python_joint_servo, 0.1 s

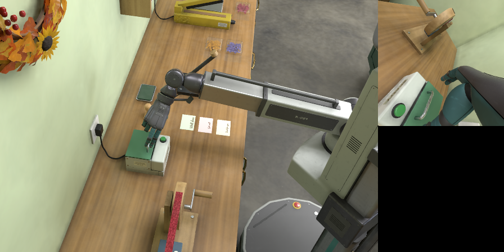R joints -46 98 196 36 -78 -93, 483 598 171, 25 21 -95, -66 75 0, 93, tips 17 -9 122, 24 103 119, 6 105 123, -8 31 78, -18 32 70. Torso joints 675. Camera -399 1156 1356, 52 -43 -74, -59 -81 5
arm.servo_j([-0.796, 1.706, 0.196, 0.631, -1.369, -1.626])
arm.gripper.move(0.093)
arm.move_thumb(0.017, -0.009, 0.122)
arm.move_index(0.024, 0.103, 0.119)
arm.move_middle(0.006, 0.105, 0.123)
arm.move_ring(-0.008, 0.031, 0.078)
arm.move_little(-0.018, 0.032, 0.070)
torso.move(0.675)

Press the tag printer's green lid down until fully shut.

arm.servo_j([-0.800, 1.754, 0.170, 0.617, -1.375, -1.585])
arm.move_thumb(0.015, -0.010, 0.122)
arm.move_index(0.025, 0.104, 0.119)
